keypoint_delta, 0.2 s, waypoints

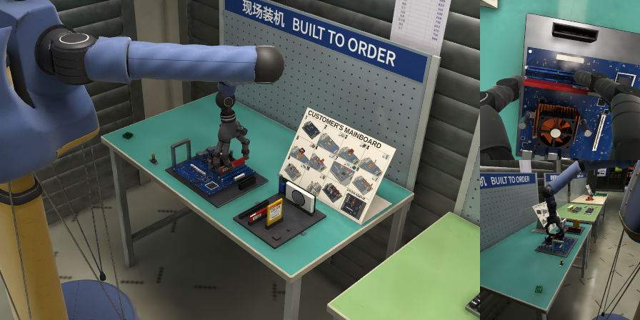R -15 1245 1915, 13 98 -14, -68 -1 -73, 100, tips 0 -67 176, 15 31 175, -15 79 176. Base. Camera 1309, 0 54 84, 100 -1 0

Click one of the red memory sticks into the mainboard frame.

R499508500491500490513500510t500524500i500499500m500465502 B499500500
